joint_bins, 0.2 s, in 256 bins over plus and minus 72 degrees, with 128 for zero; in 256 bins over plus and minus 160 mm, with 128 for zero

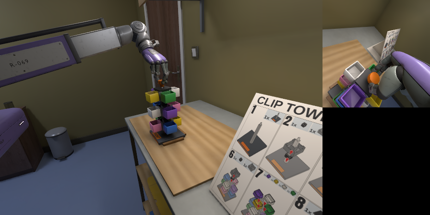R joints -11 101 142 -36 -95 80, 699 16 274, 1 1 -100, 28 -96 -1, 24, tips 14 27 122, 24 67 123, 7 67 123, -8 28 65, -17 31 57. Torso joints 702. Base. Camera 451 -603 395, 33 88 -34, 92 -39 -10

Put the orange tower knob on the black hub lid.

128 127 159 130 107 159 26 129 127 128 128 128 128 128 128 128 128 128 128 128 129 127 128 128 128 128
